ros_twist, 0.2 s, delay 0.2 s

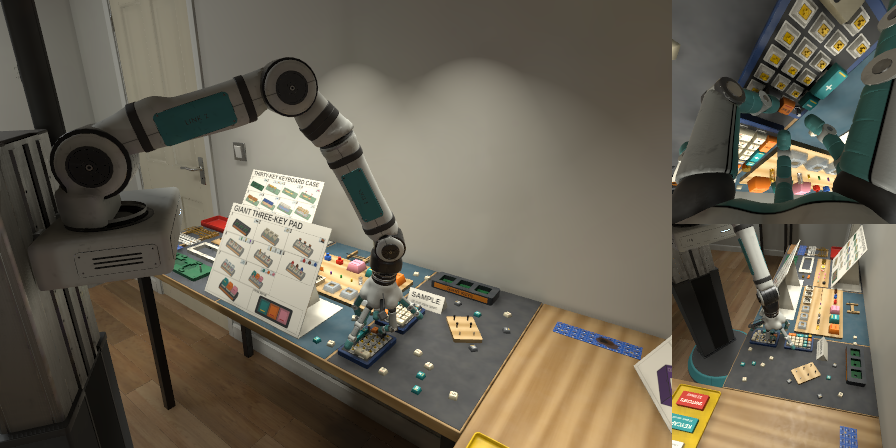R 603 50 37, -4 18 -98, -25 95 18, 43, tips 0 -21 140, 113 -37 129, 20 27 147, -20 28 146, -113 -37 129. Base. Camera 256 -787 644, 26 90 -34, 96 -29 -2

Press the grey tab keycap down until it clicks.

twist: {linear: {x: 0.002, y: 0.003, z: 0.015}, angular: {x: 0.00, y: 0.00, z: 0.00}}
gripper: {position: 0.062}
thumb: {thumb_x: 0.000, thumb_y: -0.034, thumb_z: 0.006}
index: {index_x: 0.000, index_y: 0.000, index_z: 0.000}
middle: {middle_x: 0.000, middle_y: 0.000, middle_z: 0.000}
ring: {ring_x: 0.000, ring_y: 0.000, ring_z: 0.000}
little: {little_x: 0.000, little_y: 0.000, little_z: 0.000}
cmd_vel: {linear: {x: 0.000, y: 0.000}, angular: {z: 0.00}}
